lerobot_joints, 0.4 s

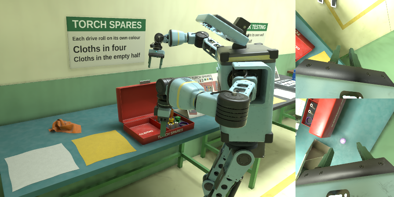R joints 134 49 -130 72 -45 80 -74, 522 -367 329, 4 35 -94, 100 -7 1, 72. L joints 93 80 -85 126 -92 90 -133, 330 379 192, 1 1 -100, -3 100 1, 28. Torso joints 515. Base. Camera 207 1309 665, 20 -92 -32, -97 -22 4
{"right_j1.pos": 133.6, "right_j2.pos": 48.8, "right_j3.pos": -130.3, "right_j4.pos": 71.7, "right_j5.pos": -45.4, "right_j6.pos": 79.8, "right_j7.pos": -74.5, "right_grip.pos": 66, "left_j1.pos": 92.5, "left_j2.pos": 80.3, "left_j3.pos": -85.4, "left_j4.pos": 125.8, "left_j5.pos": -91.9, "left_j6.pos": 89.9, "left_j7.pos": -132.8, "left_grip.pos": 26, "t1.pos": 515.4, "forward.pos": 0.0, "left.pos": 0.0, "turn_left.pos": 0.0}

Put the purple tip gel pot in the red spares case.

{"right_j1.pos": 122.7, "right_j2.pos": 52.2, "right_j3.pos": -123.4, "right_j4.pos": 73.7, "right_j5.pos": -52.2, "right_j6.pos": 74.6, "right_j7.pos": -74.4, "right_grip.pos": 66, "left_j1.pos": 92.6, "left_j2.pos": 80.5, "left_j3.pos": -85.4, "left_j4.pos": 125.9, "left_j5.pos": -91.9, "left_j6.pos": 89.8, "left_j7.pos": -132.8, "left_grip.pos": 26, "t1.pos": 515.3, "forward.pos": -0.1, "left.pos": -0.1, "turn_left.pos": 0.0}
